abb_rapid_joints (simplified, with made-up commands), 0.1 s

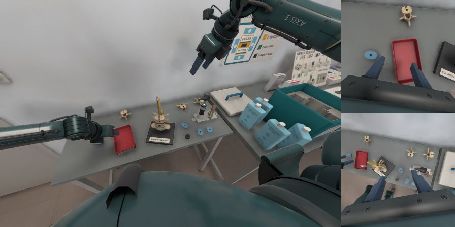R joints 114 62 -91 108 -82 83 22, 483 -252 375, 37 19 -91, 44 -90 -1, 66. L joints 93 46 -119 114 49 -52 -107, 491 172 102, 48 -11 -87, -22 -98 0, 66. Torso joints 398. Base. Camera 106 -23 567, 67 -20 -72, -29 -96 0
T_ROB_R: MoveAbsJ [113.5,61.7,-90.5,107.7,-81.6,82.8,21.8], v10, fine, tool0;
T_ROB_R: g_MoveTo 66.2;
T_ROB_L: MoveAbsJ [92.9,45.9,-118.9,113.6,49.5,-52.0,-106.6], v10, fine, tool0;
T_ROB_L: g_MoveTo 66.2;
Set_torso [397.6];
Set_base [0.0,0.0,0.0];

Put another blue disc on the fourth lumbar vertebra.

T_ROB_R: MoveAbsJ [113.8,61.5,-90.4,107.4,-81.4,83.2,21.8], v20, fine, tool0;
T_ROB_L: MoveAbsJ [91.7,51.4,-121.2,110.7,46.8,-47.1,-108.9], v400, fine, tool0;
Set_torso [394.5];
